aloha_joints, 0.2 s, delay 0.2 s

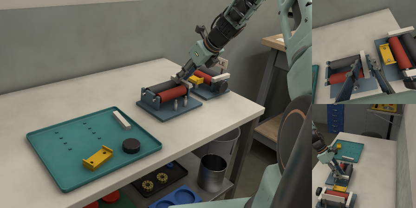R joints 17 55 6 76 -140 -30 -77, 752 -57 89, 49 29 -82, 51 -86 0, 30. Torso joints 424. Camera -166 258 517, 84 -20 -50, -19 -98 7
[0.289, 0.952, 0.098, 1.326, -2.443, -0.528, -1.337, 0.22, 0.424]

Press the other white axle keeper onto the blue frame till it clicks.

[0.283, 0.829, 0.116, 1.482, -2.413, -0.474, -1.346, 0.22, 0.424]
